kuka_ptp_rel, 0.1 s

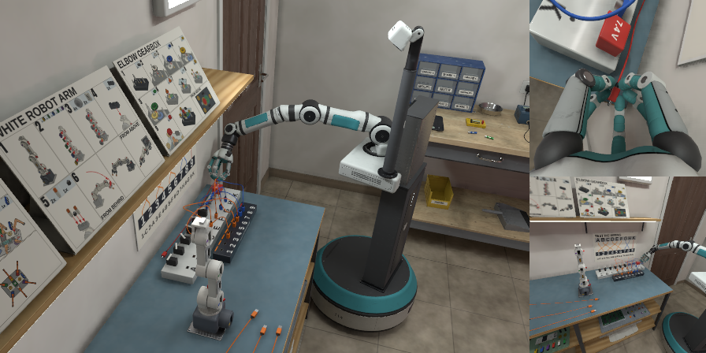R joints -25 74 43 50 61 9, 690 487 62, -12 68 -72, 97 -6 -22, 20, tips 0 -19 144, 15 -5 143, 9 13 143, -8 17 145, -17 -9 144. Torso joints 622. Base. Camera -515 2006 1289, 44 -72 -53, -84 -54 5

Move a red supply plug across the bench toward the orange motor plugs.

PTP_REL {A1 0.07, A2 -1.33, A3 1.31, A4 -0.02, A5 -0.24, A6 0.38}
GRIP(17.8)
